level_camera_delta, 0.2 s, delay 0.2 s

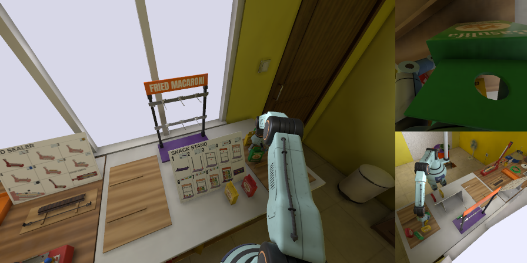R 408 747 666, 15 99 7, -83 9 55, 78, tips 0 -47 147, 41 23 147, -41 23 146. Base. Camera 1578, 0 66 75, 100 0 0

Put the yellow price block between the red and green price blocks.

R500512500500500500501t500500500i500500500m500500500 B500500500
